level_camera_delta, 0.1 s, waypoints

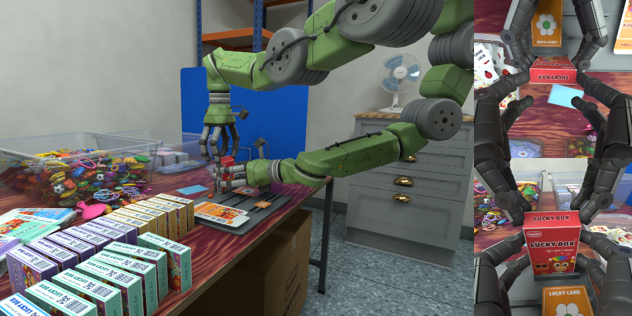R -26 211 803, -81 20 55, 56 0 83, 59, tips 18 -37 146, 18 38 146, -18 37 146, -18 -37 146. L -46 162 815, 1 100 0, -54 0 -84, 58, tips 18 36 147, 18 -37 147, -18 -35 146, -18 34 146. Base. Camera 269, 0 20 98, 100 -1 0

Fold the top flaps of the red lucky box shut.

R500500500500500500485t500502499i500496499m500496499r500504499 L500500500499500499486t500497500i500505499m500502499r500498499 B500500500
